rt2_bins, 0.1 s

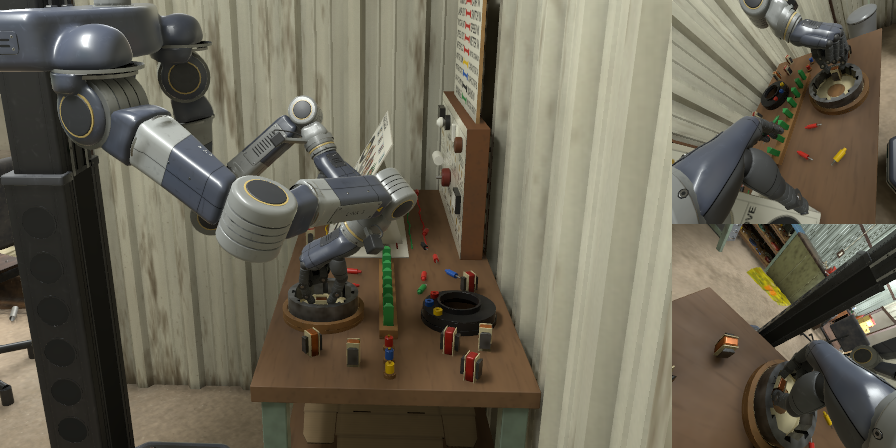R 387 -82 57, -4 18 -98, -100 -2 4, 10, tips 15 30 124, 15 65 125, 7 45 63, -10 43 56, -22 42 51. L 398 186 120, 0 0 -100, -71 71 -1, 96, tips 15 12 123, 21 -106 124, 4 -106 125, -13 -107 122, -28 -104 102. Base. Camera 489 -1177 583, -6 94 -33, 100 6 -1

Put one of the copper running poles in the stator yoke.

0 128 128 128 128 128 128 221 128 127 128 128 128 128 128 128 129 128 128 128 128 128 128 128 128 128 128 128 128 0 128 128 128 128 128 128 128 128 128 128 128 128 128 128 128 128 128 128
